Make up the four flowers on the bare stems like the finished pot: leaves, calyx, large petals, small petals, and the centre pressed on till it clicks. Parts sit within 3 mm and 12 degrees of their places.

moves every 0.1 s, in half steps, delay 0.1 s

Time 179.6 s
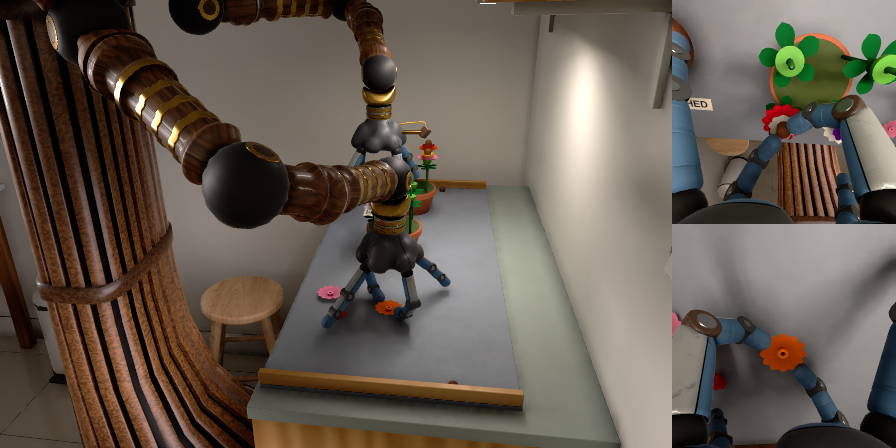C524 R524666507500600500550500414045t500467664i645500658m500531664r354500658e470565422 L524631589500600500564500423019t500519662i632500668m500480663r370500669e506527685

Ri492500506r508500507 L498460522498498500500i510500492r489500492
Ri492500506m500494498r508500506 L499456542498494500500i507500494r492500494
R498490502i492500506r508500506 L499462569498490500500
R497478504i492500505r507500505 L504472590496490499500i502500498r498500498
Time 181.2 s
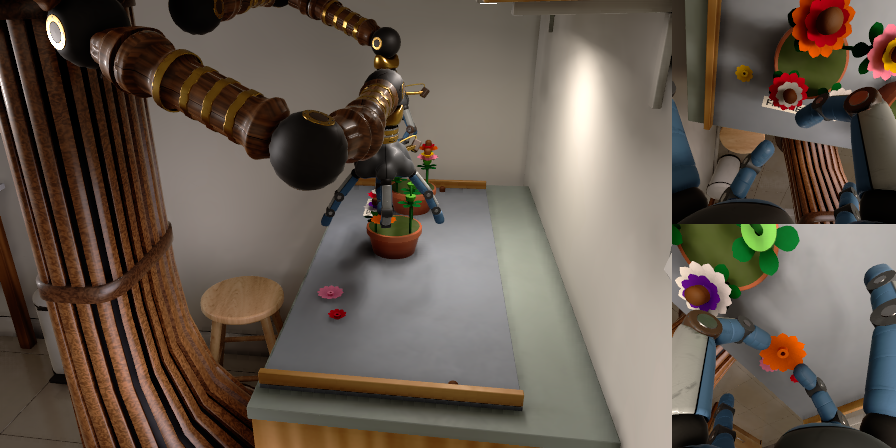C524 R523630544499600499498499400045t500466664i621500674m500530663r376500673e490561445 L535624659501599489580493440043t500531662i646500657m500468663r357500660e454519724

R519446584500534500500r502500501 L517562557
R523450583500534500500 L510584536500498500500
R531456582502536498500 L507594519
R540460581502536498500e530486592 L505594509500500498500
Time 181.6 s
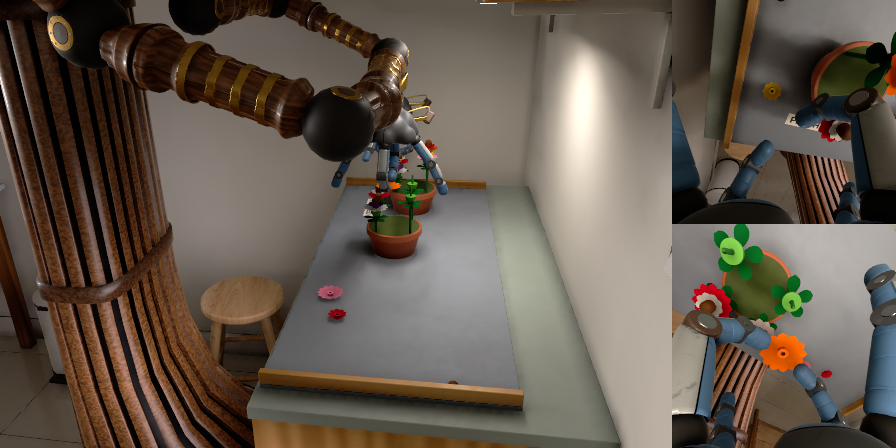C524 R528618563499600499471499404045t500466664i621500674m500530663r378500674e500556463 L539638673501599488581492443043t500531662i646500657m500468663r357500660e452528725

R546468578500534498500 L500580502
R549482571500530498500 L498564500
R542504555500524498500 L498546500
R531524535502518498500 L497530495
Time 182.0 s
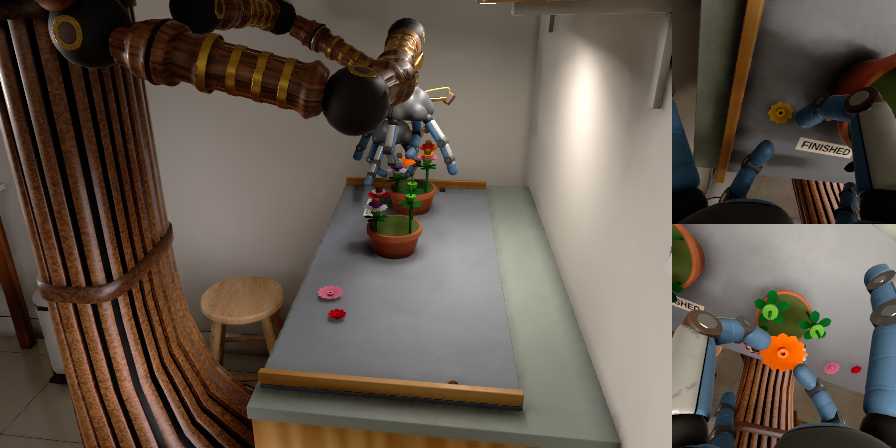C524 R539611581499600499447499415045t500466664i621500674m500530663r378500674e506552482 L540657674501599487581492443043t500531662i646500657m500468663r357500660e454539723

R518530517502510498500 L498514498
R506526503
R499514496
L496496497
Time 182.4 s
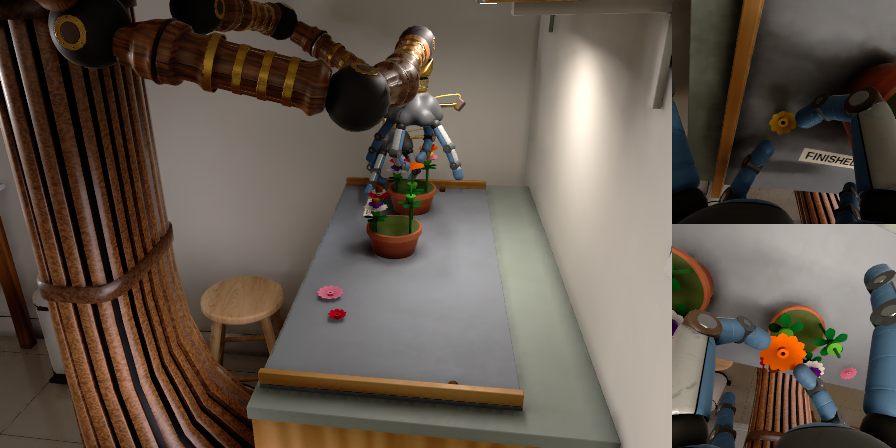C524 R544617586499600499439499420045t500466664i621500674m500530663r378500674e507554489 L540661674502599488581491443043t500531662i646500657m500468663r357500660e455542722

R496500497500500498500
hold
hold
R499502496
